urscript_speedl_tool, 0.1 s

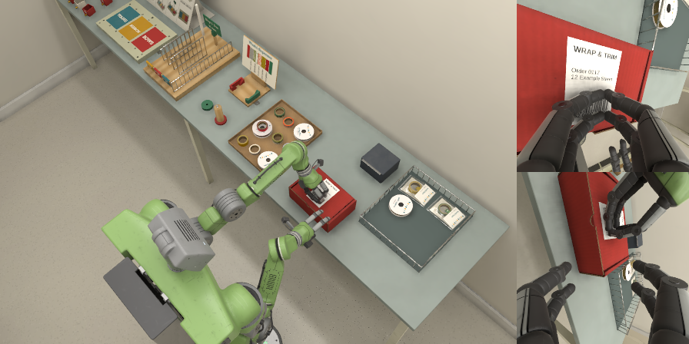R 76 1671 773, 55 57 61, 52 -81 28, 89, tips 19 -53 147, 18 52 147, -18 52 147, -18 -52 147. L 98 1692 899, 37 88 -29, 65 -47 -60, 0, tips 19 7 147, 18 -5 145, -18 -3 146, -18 9 147. Base. Camera 1789, -8 85 52, 100 9 0

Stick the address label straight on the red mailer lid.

speedl(in_tool([-0.124, 0.161, -0.064, 0.08, 0.29, 0.48]), a=5) # right
rq_move(69) # right
set_thumb([0.000, 0.000, 0.000]) # right
set_index([0.000, 0.000, 0.000]) # right
set_middle([0.000, 0.000, 0.000]) # right
set_ring([0.000, 0.000, 0.000]) # right
speedl(in_tool([0.087, 0.045, 0.031, 0.00, 0.00, 0.00]), a=5) # left
rq_move(255) # left
set_thumb([0.000, 0.018, -0.001]) # left
set_index([0.000, 0.000, 0.000]) # left
set_middle([0.000, 0.000, 0.000]) # left
set_ring([0.000, 0.000, 0.000]) # left
set_base([0.000, 0.000, 0.00])
